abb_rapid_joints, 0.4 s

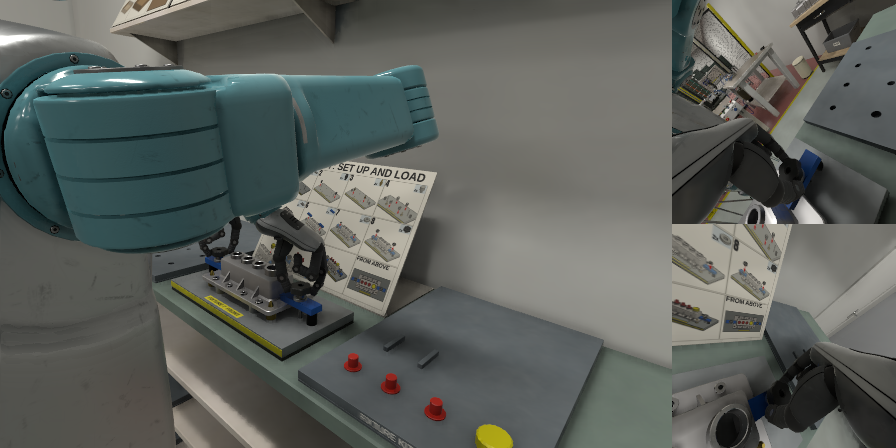R joints 107 11 -110 107 84 -106 166, 426 -99 80, 1 0 -100, 31 -95 0, 18, tips 15 24 124, 16 70 125, 7 45 63. L joints 101 13 -107 66 113 -111 -159, 477 151 82, -1 0 -100, 85 -52 -1, 19, tips 16 -23 124, 16 -69 125, 7 -45 63. Torso joints 292. Base. Camera -76 -456 355, 84 49 -25, 51 -86 4
T_ROB_R: MoveAbsJ [106.6,10.6,-109.5,106.9,84.2,-106.4,166.4], vmax, fine, tool0;
T_ROB_R: g_MoveTo 18.4;
T_ROB_R: Set_thumb [14.6,24.0,123.9];
T_ROB_R: Set_index [15.9,69.9,125.1];
T_ROB_R: Set_middle [6.5,44.9,63.2];
T_ROB_L: MoveAbsJ [100.8,12.8,-106.6,66.4,112.5,-111.5,-158.6], vmax, fine, tool0;
T_ROB_L: g_MoveTo 18.8;
T_ROB_L: Set_thumb [16.1,-23.1,124.4];
T_ROB_L: Set_index [15.5,-69.2,125.2];
T_ROB_L: Set_middle [6.7,-44.5,63.1];
Set_torso [291.5];
Set_base [0.0,0.0,0.0];

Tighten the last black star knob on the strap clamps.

T_ROB_R: MoveAbsJ [106.3,10.3,-109.3,106.1,84.7,-106.8,166.8], vmax, fine, tool0;
T_ROB_R: g_MoveTo 17.2;
T_ROB_R: Set_thumb [14.8,23.9,123.9];
T_ROB_R: Set_index [15.9,70.0,125.2];
T_ROB_R: Set_middle [6.5,45.0,63.9];
T_ROB_L: MoveAbsJ [100.9,12.8,-106.7,66.6,112.0,-111.6,-159.3], vmax, fine, tool0;
T_ROB_L: g_MoveTo 17.5;
T_ROB_L: Set_thumb [16.0,-23.1,124.5];
T_ROB_L: Set_index [15.5,-69.4,125.2];
T_ROB_L: Set_middle [6.7,-44.6,63.1];
Set_base [0.1,0.1,0.0];
